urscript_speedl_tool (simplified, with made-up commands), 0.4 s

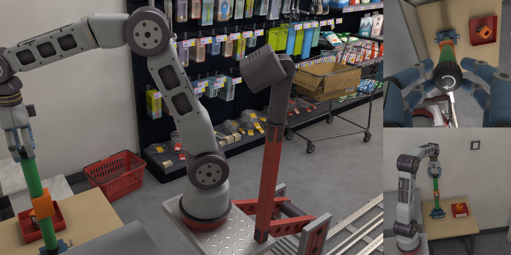R -477 465 761, 0 100 1, -42 -1 91, 39, tips 18 -27 146, 18 28 146, -18 27 147, -18 -27 147. Camera 926, 0 46 89, 100 0 0

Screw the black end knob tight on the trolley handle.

speedl(in_tool([0.000, 0.000, 0.000, 0.01, -0.01, -1.74]), a=5)
rq_move(199)
set_thumb([0.001, 0.020, -0.002])
set_index([0.000, -0.016, 0.000])
set_middle([0.000, -0.019, 0.000])
set_ring([0.000, 0.019, 0.000])
